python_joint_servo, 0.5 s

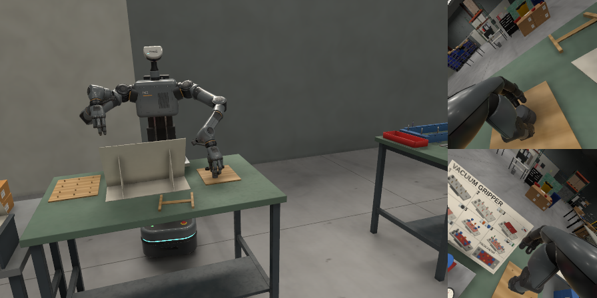R joints 43 50 -19 104 50 -87 27, 651 -253 302, 1 0 -100, 99 17 1, 61, tips 17 8 124, 27 85 125, 6 85 125, -13 40 67. L joints 53 56 -74 77 39 -49 75, 707 320 45, 1 0 -100, -94 -35 -1, 44, tips 17 -16 124, 26 -77 124, 6 -77 124, -13 -40 66. Torso joints 700. Base. Camera 2417 167 692, -95 12 -29, 13 99 -4
right.servo_j([0.748, 0.878, -0.331, 1.809, 0.880, -1.516, 0.468])
right.gripper.move(0.061)
right.move_thumb(0.017, 0.008, 0.124)
right.move_index(0.027, 0.085, 0.125)
right.move_middle(0.006, 0.085, 0.125)
right.move_ring(-0.013, 0.040, 0.067)
left.servo_j([0.931, 0.972, -1.293, 1.345, 0.680, -0.857, 1.317])
left.gripper.move(0.044)
left.move_thumb(0.017, -0.016, 0.124)
left.move_index(0.026, -0.077, 0.124)
left.move_middle(0.006, -0.077, 0.124)
left.move_ring(-0.013, -0.040, 0.066)
torso.move(0.700)
base.move(0.000, 0.000, 0.000)

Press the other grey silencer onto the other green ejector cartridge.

right.gripper.move(0.060)
right.move_index(0.027, 0.086, 0.125)
right.move_middle(0.006, 0.086, 0.125)
right.move_ring(-0.013, 0.040, 0.066)
left.gripper.move(0.012)
left.move_thumb(0.017, -0.032, 0.122)
left.move_index(0.025, -0.067, 0.124)
left.move_middle(0.006, -0.066, 0.123)
left.move_ring(-0.013, -0.040, 0.064)
